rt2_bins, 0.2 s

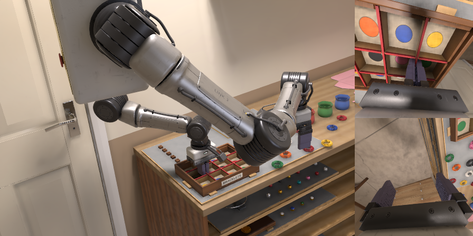R 526 -78 225, 0 0 -100, 0 100 0, 94. L 298 145 42, -1 0 -100, -98 -21 1, 2. Base. Camera -104 -1057 864, 24 87 -43, 94 -31 -11

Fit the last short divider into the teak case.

0 128 128 128 128 128 128 0 128 128 128 128 128 128 217 128 128 128
